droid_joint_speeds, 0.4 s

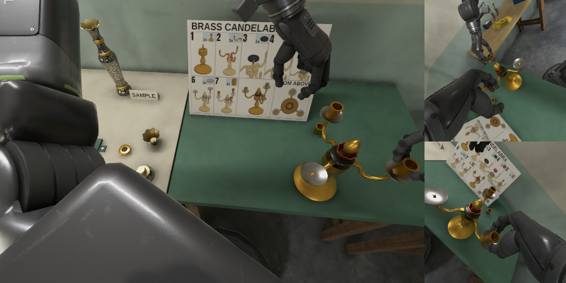R joints 123 56 -128 120 88 -37 19, 435 -171 219, -1 1 -100, 72 70 0, 25, tips 14 26 124, 24 66 125, 6 66 125, -10 43 56, -22 42 51. L joints 123 43 -117 104 136 -51 -45, 426 99 293, 0 0 -100, -4 100 0, 36, tips 15 -21 124, 24 -73 126, 6 -72 125, -10 -40 66, -22 -39 59. Torso joints 293. Base. Head 35 57. Camera 68 41 609, 41 32 -85, 58 -82 -2

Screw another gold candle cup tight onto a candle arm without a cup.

[-0.95, -0.01, 1.11, -0.60, 1.05, -0.81, -2.29, 0.74, 0.000, 0.000, 0.000, 0.000, 0.000, 0.000, 0.000, 0.000, 0.000, 0.000, 0.000, 0.000, 0.000, 0.000, 0.000, 0.00, -0.01, -0.05, 0.00, 0.02, 0.03, -0.03, 0.62, 0.000, 0.000, 0.000, 0.000, 0.000, 0.000, 0.000, 0.000, 0.000, 0.000, 0.000, 0.000, 0.000, 0.000, 0.000, 0.009, 0.000, 0.000, 0.000, 0.00, 0.00]
